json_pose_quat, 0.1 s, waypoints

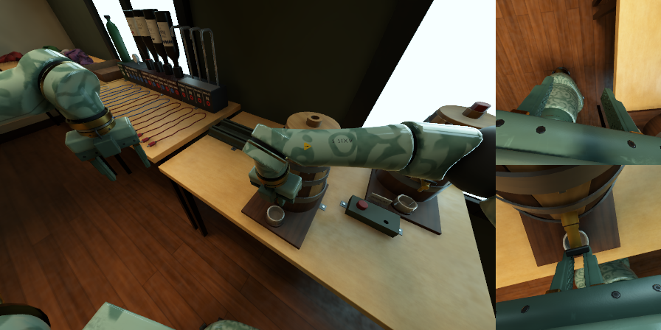R 453 5 126, 17 -18 -97, -35 -93 11, 15. L 394 389 207, 0 -1 -100, 77 -64 1, 70. Base. Head 15 45. Camera 188 21 514, 68 18 -71, 25 -97 0
{"right": {"position": [0.453, 0.005, 0.126], "rotation": [0.075, 0.977, -0.173, 0.101], "gripper": 0.015}, "left": {"position": [0.394, 0.389, 0.207], "rotation": [0.005, 0.906, 0.422, -0.001], "gripper": 0.070}, "base": [0.000, 0.000, 0.000], "head": [0.256, 0.788]}

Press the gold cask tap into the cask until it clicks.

{"right": {"position": [0.459, 0.003, 0.127], "rotation": [0.076, 0.976, -0.174, 0.102], "gripper": 0.000}, "left": {"position": [0.394, 0.388, 0.208]}, "base": [0.000, -0.001, 0.001], "head": [0.259, 0.788]}
